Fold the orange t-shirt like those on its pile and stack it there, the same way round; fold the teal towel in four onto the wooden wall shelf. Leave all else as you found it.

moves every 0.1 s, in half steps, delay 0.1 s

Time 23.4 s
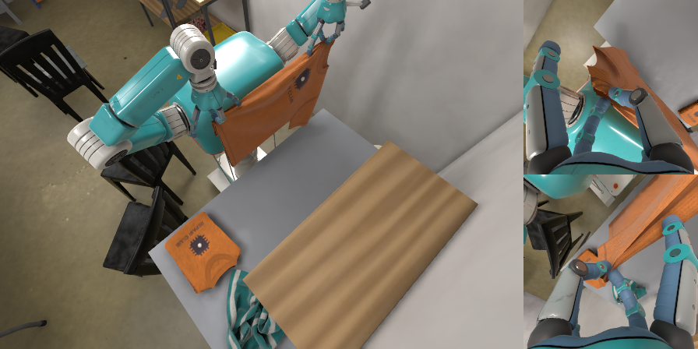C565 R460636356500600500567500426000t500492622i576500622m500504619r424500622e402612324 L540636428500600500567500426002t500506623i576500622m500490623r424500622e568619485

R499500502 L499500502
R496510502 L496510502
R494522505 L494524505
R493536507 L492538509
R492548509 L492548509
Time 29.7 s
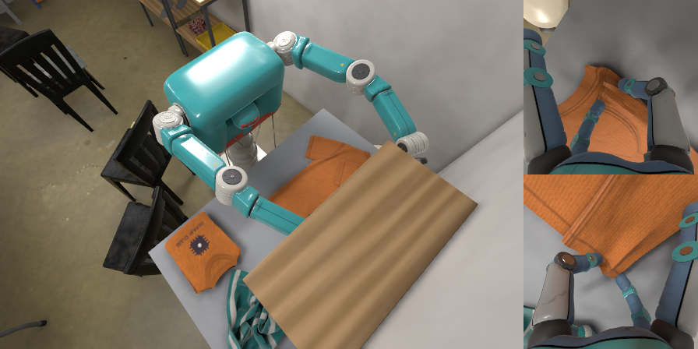C565 R526731283500600500567500426038t500473623i593500611m500525623r407500611e464672322 L606731355500600500567500426038t500527622i592500612m500475623r408500612e574668420

Lt500499500
Rr498500498 Li501500499
Rr498500498 Lt500499500
Rr498500498
Rr498500498
Rr498500498
Rr498500498
hold
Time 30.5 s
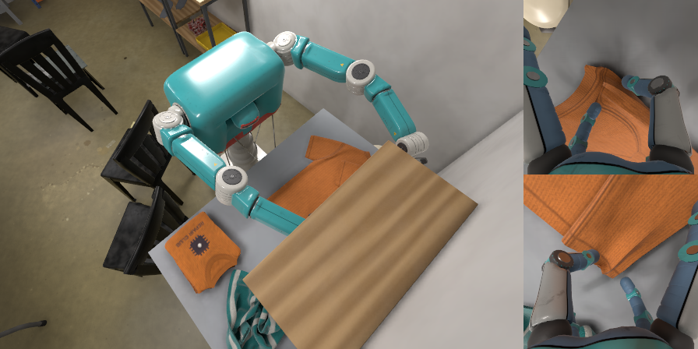C565 R526731283500600500567500426041t500473623i596500608m500527623r410500613e464672322 L606731355500600500567500426040t500527623i596500609m500473623r404500609e574668420

hold
Rr496500497
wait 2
R498478503r497500497 L496478502
R497460505r497500497 L495460504
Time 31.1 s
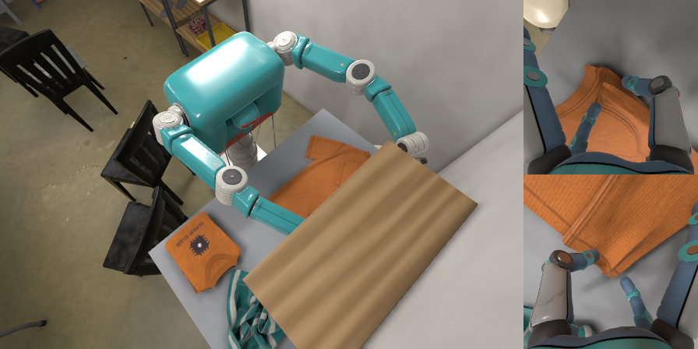C565 R526731283500600500567500426041t500473623i596500608m500527623r407500611e464672322 L606731355500600500567500426040t500527623i596500608m500473623r404500609e574668420

R492452509r497500497 L490450508
R485460514 L484454513
R475472526e450456459 L472466520
R464486539 L460480531
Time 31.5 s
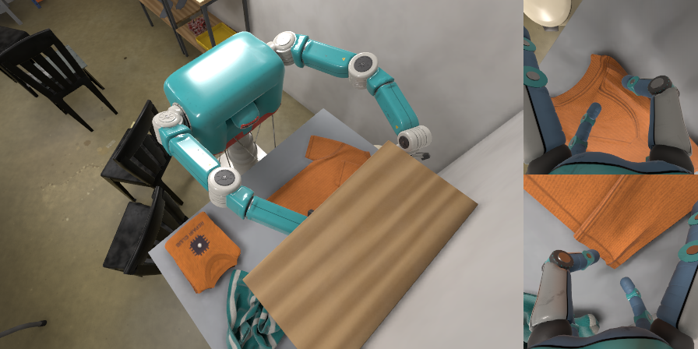C565 R524722285500600500567499426041t500473623i596500608m500527623r407500611e457663315 L603722357500600500567500426040t500527623i596500608m500473623r404500609e577660425

R451492554 L443486541
R442496567500500500500 L429490548e522462563
R441494569 L424490552e516460562
R445492567 L421488553
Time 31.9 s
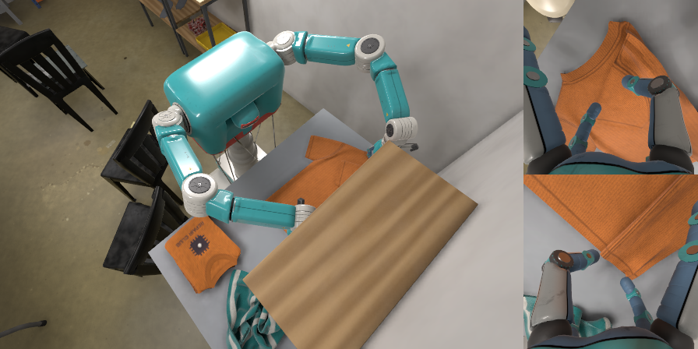C565 R515721295501600500566499425041t500473623i596500608m500527623r407500611e444657309 L593720364501600500567499426040t500527623i596500608m500473623r404500609e581654435

R452492559 L425488550
R457492553 L430488547
R460488548e470480494 L431486545
R462486545e472474498 L432484543
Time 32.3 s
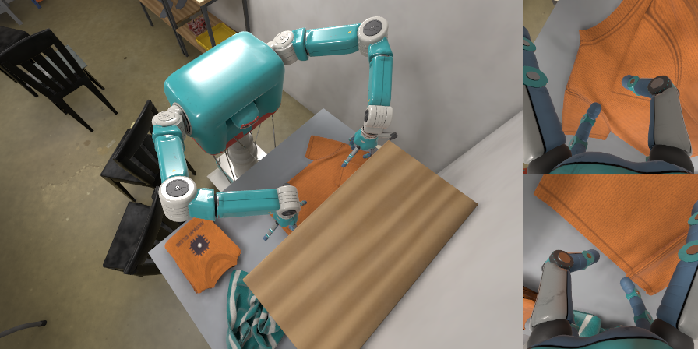C565 R505720308500600500567500425041t500473623i596500608m500527623r407500611e434652305 L578718375501600500567499426040t500527623i596500608m500473623r404500609e583648446

R464484543e474476499 L432484543
R465484541e475484498 L432486543
R469482539 L432484543
R470482537 L432484543
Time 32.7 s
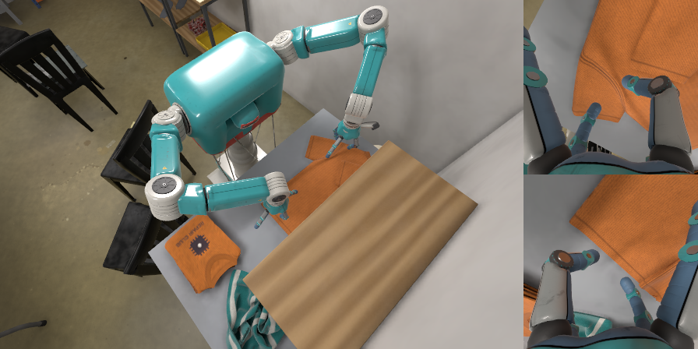C565 R497718317500600500567500426041t500473623i596500608m500527623r407500611e428647305 L563715385501600500567499426040t500527623i596500608m500473623r404500609e583643452

R472480534499500502500 L436484541
R475480529 L440486539
R481484524500500500500 L450486531
R486486517 L460490523
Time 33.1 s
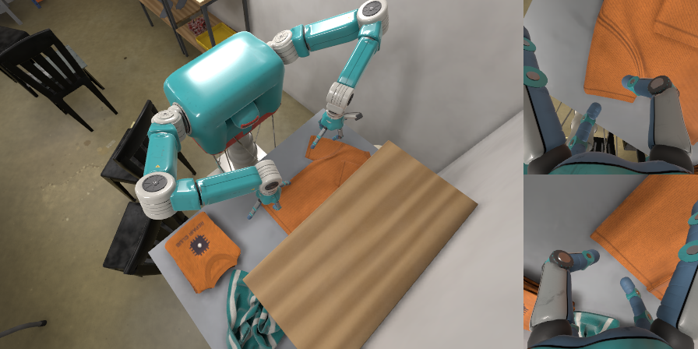C565 R491714325500600500567500426041t500473623i596500608m500527623r407500611e423644305 L548712394501600500567499426040t500527623i596500608m500473623r404500609e582639456

R492490509 L475492515e494488501
hold
hold
hold
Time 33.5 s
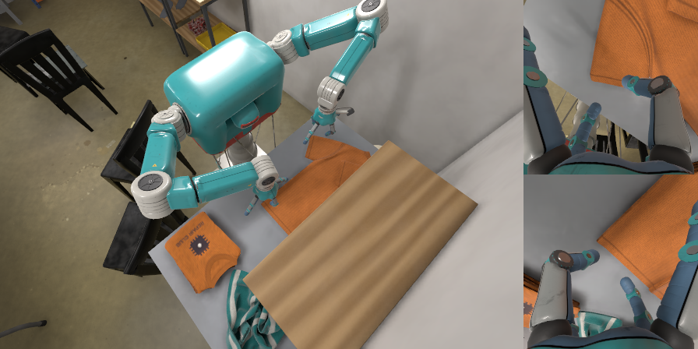C565 R490712327500600500567500425041t500473623i596500608m500527623r407500611e422643305 L544711397501600500567500426040t500527623i596500608m500473623r404500609e581637456

R503514499 L494518505
R504532498 L487538508
R505544496 L487548508
R503544495 L491548506
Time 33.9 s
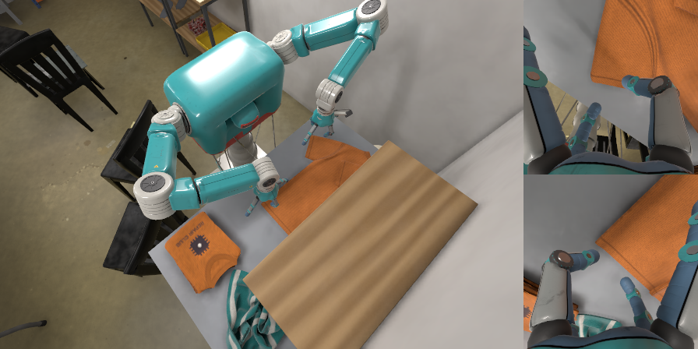C565 R490716326500600500567500426041t500473623i596500608m500527623r407500611e423645304 L543715398500600500567500426040t500527623i596500608m500473623r404500609e582639455

R501544498e509516497 L494548505501500503500
R500544500 L498548503
R500544500 L499548502500500500500
R500544500 L499544502
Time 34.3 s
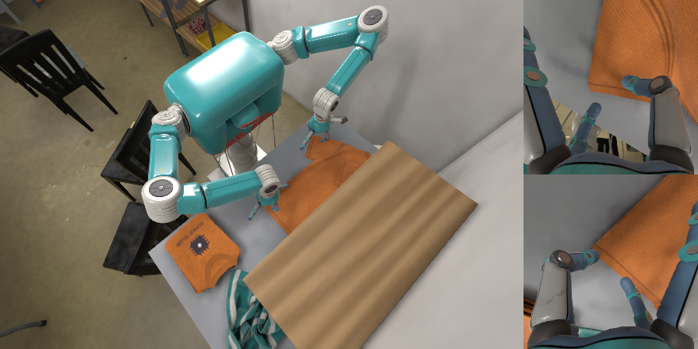C565 R491726326500600500567500426041t500473623i596500608m500527623r407500611e426649304 L542726399499600500567501426040t500527623i596500608m500473623r404500609e583645452

R499528502 L499526502e501510488
L499508502
hold
hold
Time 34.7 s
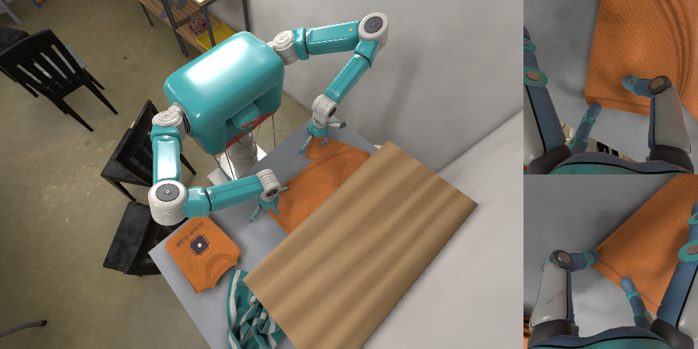C565 R491732326500600500567500425041t500473623i596500608m500527623r407500611e427653303 L542733399499600500567501426040t500527623i596500608m500473623r404500609e584647449

hold
R499498502
R499500502 L499500502
R499502502 L499502502
R500504500 L499504502
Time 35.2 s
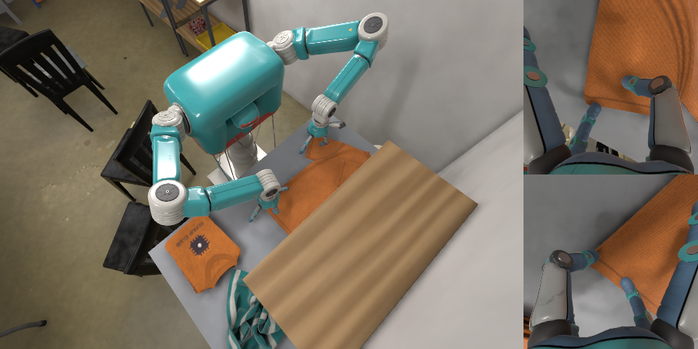C565 R491733326500600500567500426041t500473623i596500608m500527623r407500611e427653303 L542733399500600500567501426040t500527623i596500608m500473623r404500609e584648449

R500504500 L499502502
R499504502 L499502502
R499504502 L499504502
R499504502 L500504500
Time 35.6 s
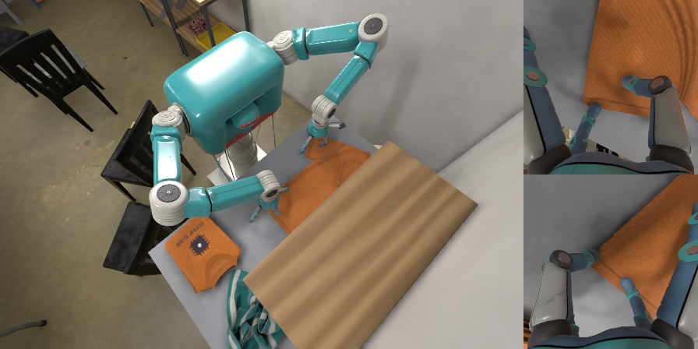C565 R491734326500600500567500425041t500473623i596500608m500527623r407500611e428654303 L542734399499600500567501426040t500527623i596500608m500474623r404500609e584648449

R499504502 L500504500
R499504502
R499504502
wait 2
Rt500504500m500496500 Lt500496500m500504500
R501504498 L503502499
